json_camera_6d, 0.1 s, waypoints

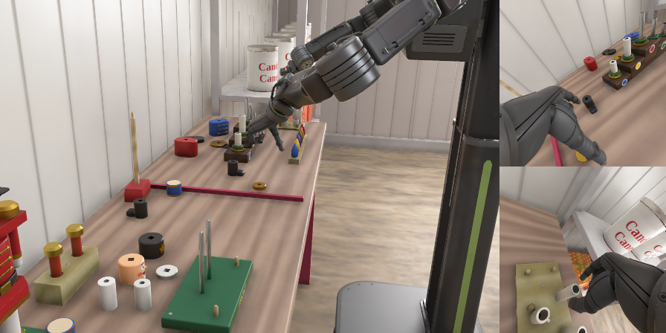R 129 -252 1908, -1 94 34, -48 -30 82, 22, tips 12 16 105, 13 63 106, 6 37 62, -8 34 55, -18 33 50. L 38 -56 1334, 10 82 56, 93 12 -34, 61, tips 13 10 103, 12 -89 104, 5 -36 62, -8 -34 56, -18 -33 50. Base. Camera 507, 1 -94 -34
{"right": {"position": [0.129, -0.252, 1.908], "rotation": [-0.877, 0.151, -0.457, -0.481, -0.300, 0.824], "gripper": 0.022, "thumb": [0.012, 0.016, 0.105], "index": [0.013, 0.063, 0.106], "middle": [0.006, 0.037, 0.062], "ring": [-0.008, 0.034, 0.055], "little": [-0.018, 0.033, 0.050]}, "left": {"position": [0.038, -0.056, 1.334], "rotation": [0.341, -0.559, 0.755, 0.935, 0.116, -0.336], "gripper": 0.061, "thumb": [0.013, 0.010, 0.103], "index": [0.012, -0.089, 0.104], "middle": [0.005, -0.036, 0.062], "ring": [-0.008, -0.034, 0.056], "little": [-0.018, -0.033, 0.050]}, "base": [0.000, 0.000, 0.000]}

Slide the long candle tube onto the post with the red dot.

{"right": {"position": [0.129, -0.244, 1.911], "rotation": [-0.875, 0.155, -0.459, -0.484, -0.306, 0.820], "gripper": 0.017, "thumb": [0.012, 0.021, 0.105], "index": [0.012, 0.059, 0.106], "middle": [0.006, 0.037, 0.062], "ring": [-0.008, 0.034, 0.055], "little": [-0.018, 0.033, 0.050]}, "left": {"position": [0.037, -0.056, 1.333], "rotation": [0.334, -0.557, 0.761, 0.938, 0.114, -0.328], "gripper": 0.061, "thumb": [0.013, 0.011, 0.104], "index": [0.012, -0.089, 0.104], "middle": [0.005, -0.037, 0.062], "ring": [-0.008, -0.033, 0.054], "little": [-0.018, -0.033, 0.050]}, "base": [0.000, -0.001, 0.000]}
